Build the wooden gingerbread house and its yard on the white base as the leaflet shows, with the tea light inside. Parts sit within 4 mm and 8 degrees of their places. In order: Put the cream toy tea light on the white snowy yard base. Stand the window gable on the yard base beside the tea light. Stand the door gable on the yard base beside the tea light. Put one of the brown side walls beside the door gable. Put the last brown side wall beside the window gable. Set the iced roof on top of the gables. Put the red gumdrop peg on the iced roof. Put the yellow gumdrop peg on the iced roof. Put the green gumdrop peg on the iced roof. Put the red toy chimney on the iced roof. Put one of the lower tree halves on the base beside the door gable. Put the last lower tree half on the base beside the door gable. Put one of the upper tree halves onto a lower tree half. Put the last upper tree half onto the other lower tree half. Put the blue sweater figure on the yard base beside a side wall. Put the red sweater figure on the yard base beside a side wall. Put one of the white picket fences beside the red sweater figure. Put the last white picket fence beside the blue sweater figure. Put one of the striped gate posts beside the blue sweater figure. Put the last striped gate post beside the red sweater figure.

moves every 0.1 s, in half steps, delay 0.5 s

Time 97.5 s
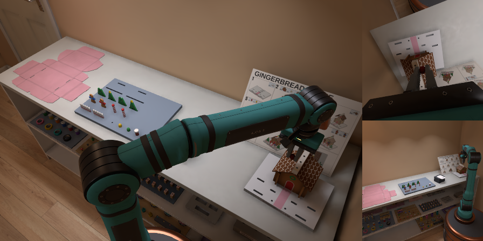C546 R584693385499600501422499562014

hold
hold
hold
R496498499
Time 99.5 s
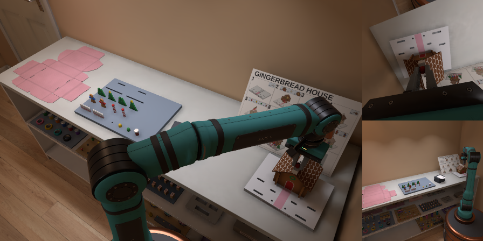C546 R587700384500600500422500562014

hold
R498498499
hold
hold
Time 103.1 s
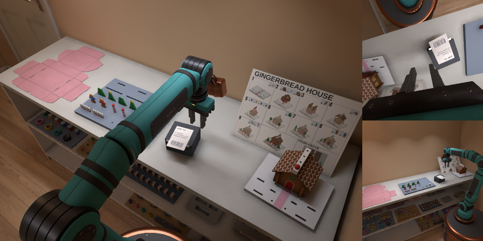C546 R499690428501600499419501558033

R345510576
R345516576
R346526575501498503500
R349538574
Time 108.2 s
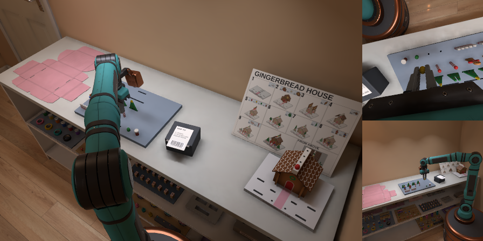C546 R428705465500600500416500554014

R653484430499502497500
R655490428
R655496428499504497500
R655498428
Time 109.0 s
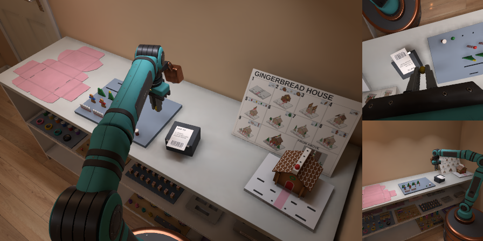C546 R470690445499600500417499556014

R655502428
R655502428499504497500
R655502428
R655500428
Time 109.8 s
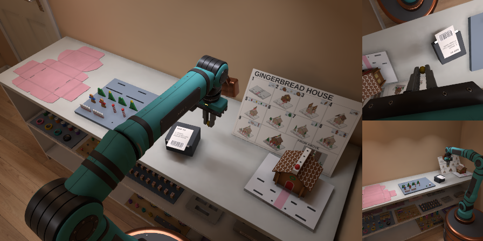C546 R522690421499600501419499559014

R655504428
R655506428498502499500
R648508431
R638510434498502499500
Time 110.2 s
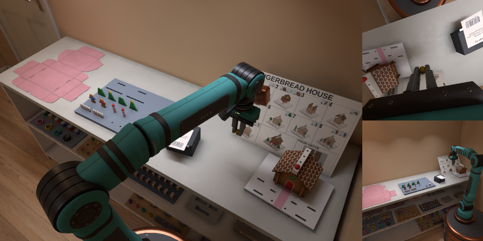C546 R543690412499600501420499560014

R616514446
R591518458
R557524473
R530530484
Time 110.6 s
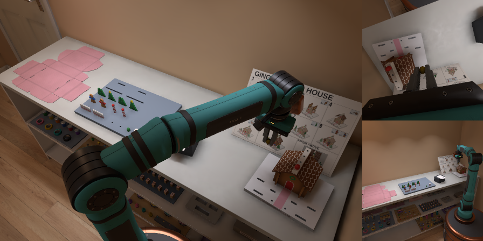C546 R568690400500600501421499561014

R510522492
R502512497
hold
hold
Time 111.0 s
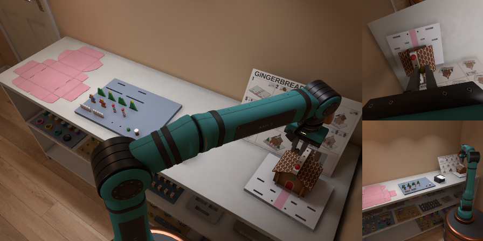C546 R588692391499600501422499562014

hold
hold
hold
R496498499
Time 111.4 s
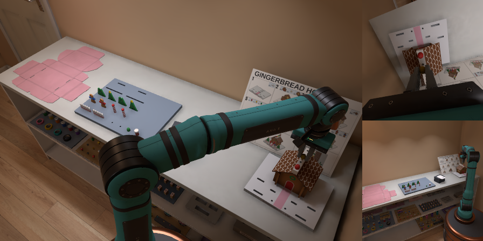C546 R591696389500600500422500562014

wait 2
R496500499
R496504499
R496508499
R497510498
R497512498
R497512498
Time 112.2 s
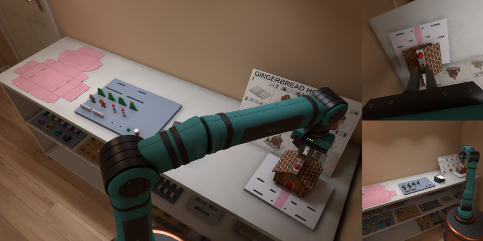C546 R591697389500600500422500562014

R497512498
R498512499
R498512499
R498512499
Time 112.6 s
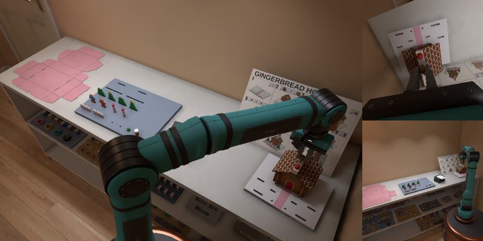C546 R591698390500600500422500562014

R498512499
R497510498
R497508498
R498498499
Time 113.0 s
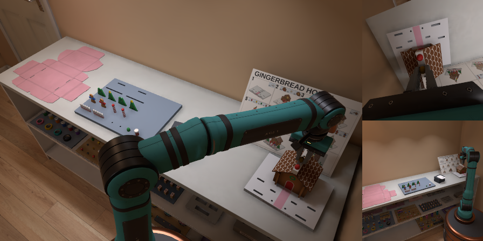C546 R591700389500600500422500562014

hold
hold
hold
hold
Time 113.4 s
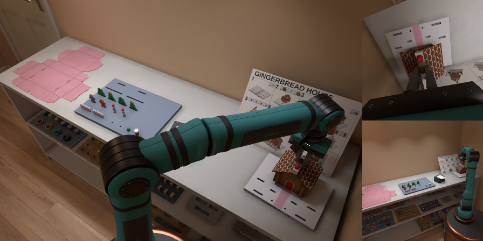C546 R591703389500600500422500562014

hold
R497498498500500500516
hold
hold
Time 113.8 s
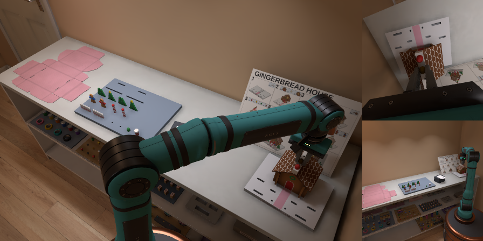C546 R591703389500600500422500562014

hold
hold
R498482499
R496462499
R484448506
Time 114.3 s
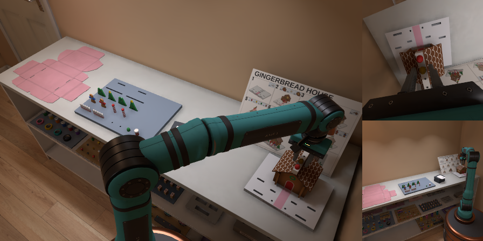C546 R591703389500600500422500562030

R464446514
R431454528
R399462543
R369470554
R352478562500498500500
R344484566500496500500
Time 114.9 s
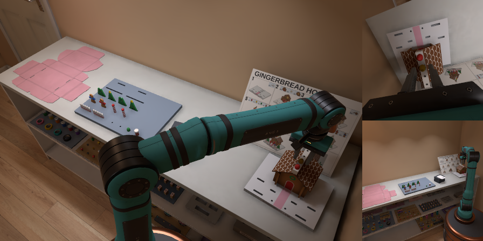C546 R590698390500600500422500562030

R341488569
R339492568
R338494569502498501503
R336496568502496501500
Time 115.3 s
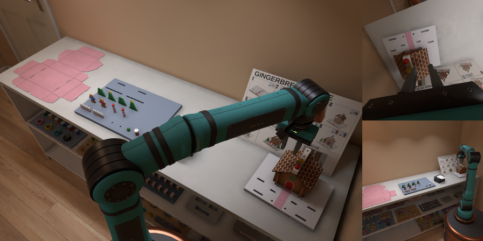C546 R578692396500600500422500562030

R338496569
R338498569502496501500
R338498569
R338500569
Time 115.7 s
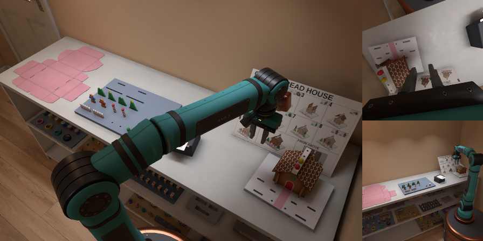C546 R550690408501600500420501561030

R338498569501498503500
R338500569501496503500
R339498570
R339498570502496501500
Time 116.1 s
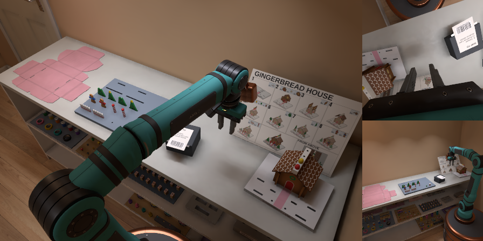C546 R524690420501600500419501559033

R339500570
R338506569
R339514568502498504500
R341524569502496504500
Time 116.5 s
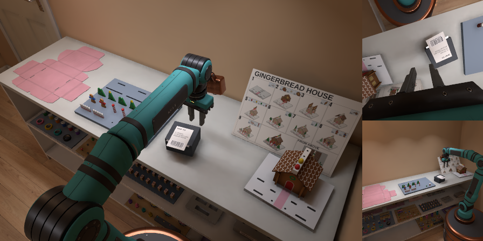C546 R499690431501600499418501558033

R343536568
R349554567501496503500
R357572563
R371594555
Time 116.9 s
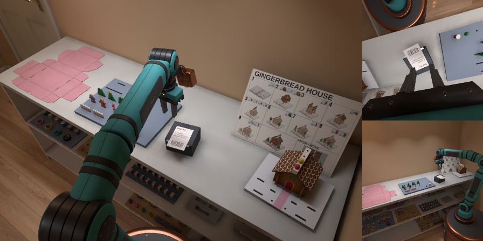C546 R476690441502600500418502557033

R388614548501498503500
R415626537
R440632525
R465618513
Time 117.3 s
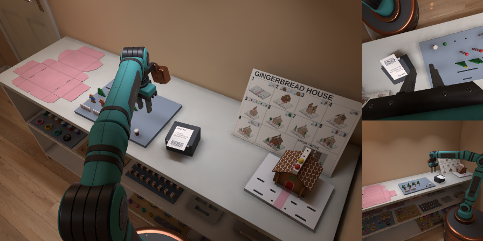C546 R452695452501600500416501555033

R482594505
R494560501
R500530500
hold
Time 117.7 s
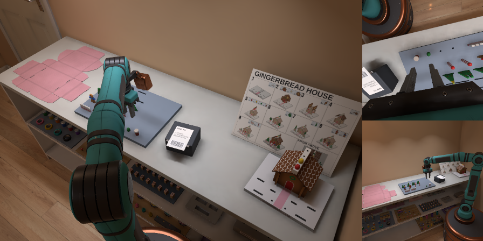C546 R433712461501600500416501554033

hold
hold
hold
hold
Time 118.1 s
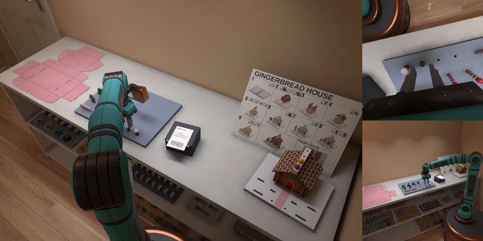C546 R428729462500600500416500554033

hold
R502498497
hold
hold
R501498498
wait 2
R501512498
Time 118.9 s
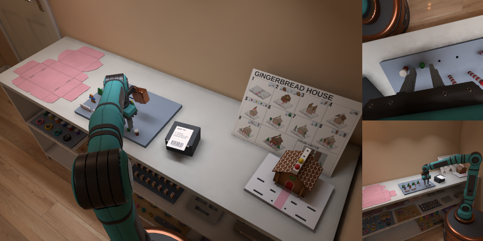C546 R428730462500600500416500554033

R501526498
R501536498
R501534498
R501522498
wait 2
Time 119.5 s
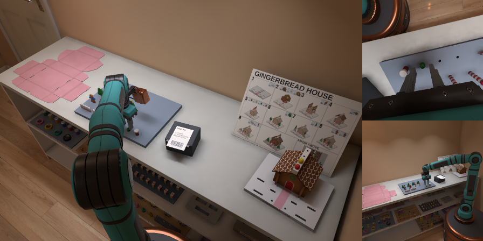C546 R428732462500600500416500554033

R501500498500500500467
hold
hold
hold
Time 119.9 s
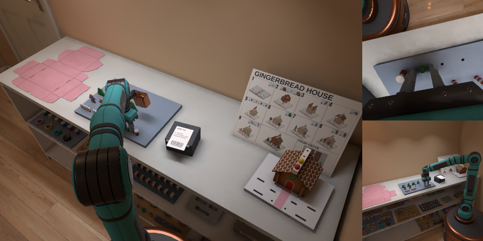C546 R429737462500600500416500554033

hold
hold
R499482497
R499462497
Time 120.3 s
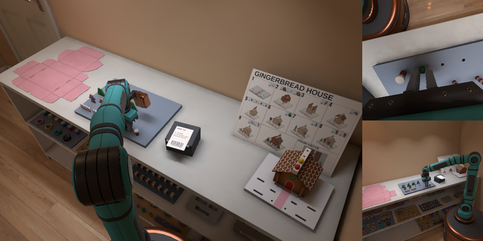C546 R429737463500600500416500554014

R502430497
R508406496
R521380490
R537362484
R563360475
R585366463500502500500
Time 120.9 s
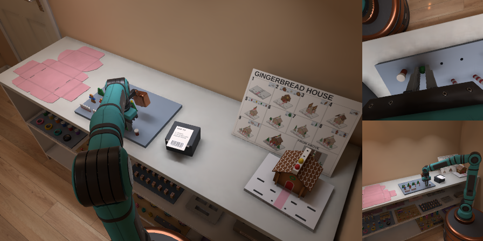C546 R429732462500600500416500554014

R609386456
R627404448
R640426442499502497500
R648444438499504497500
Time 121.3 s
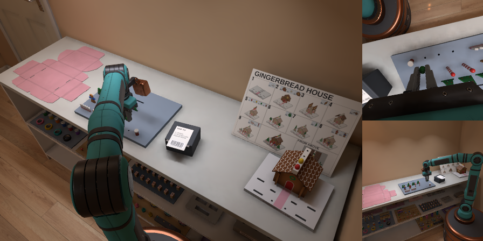C546 R433712461500600500416499554014

R653460437
R657472435
R659484436499502497500
R659492436499504497500
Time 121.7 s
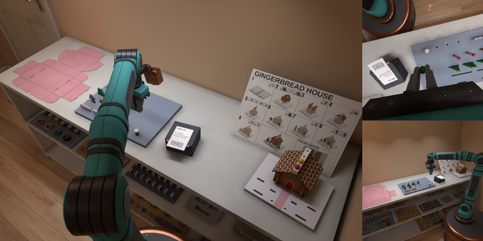C546 R452696453499600501416499555014

R660496434
R660500434
R660500434499502497500
R660502434
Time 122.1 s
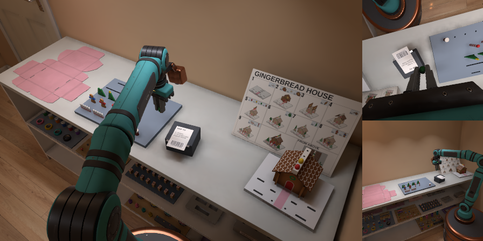C546 R476690443499600501417499556014

R660500434499504497500
R660500434
R660500434
R660502434497502498500
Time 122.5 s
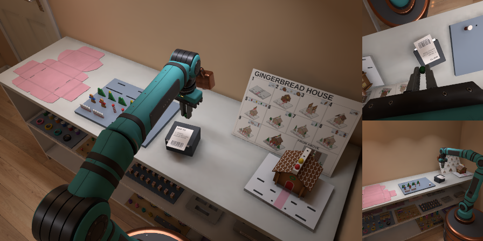C546 R498690434499600501418499557014

R660502434497504498500
R660502434
R660502434
R660502434499502497500
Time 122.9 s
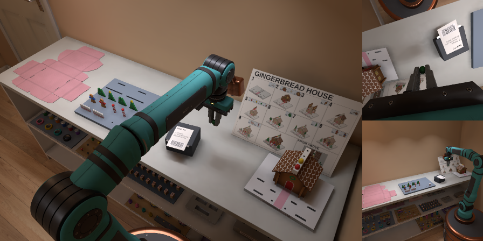C546 R527690423499600501419499559014

R659504436
R659506436498504499500
R653508437
R644510440
